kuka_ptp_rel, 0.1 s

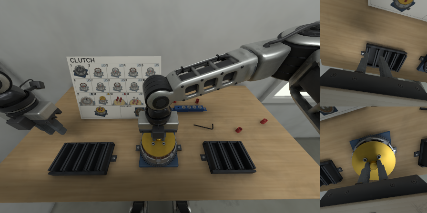R joints 98 13 -103 117 92 -76 101, 302 6 951, 0 0 -100, 1 -100 0, 21. L joints 22 90 -22 128 90 -91 38, 310 360 982, 0 0 -100, 0 -100 0, 30. Torso joints 437. Base. Head 0 47. Camera 120 0 1310, 68 0 -73, 0 -100 0

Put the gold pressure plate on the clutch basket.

R: PTP_REL {A1 -0.68, A2 -0.16, A3 -0.61, A4 -0.22, A5 -0.91, A6 0.41, A7 0.11}
R: GRIP(0.3)
L: PTP_REL {A1 -0.02, A2 0.07, A3 -0.02, A4 0.02, A5 0.03, A6 0.08, A7 -0.01}
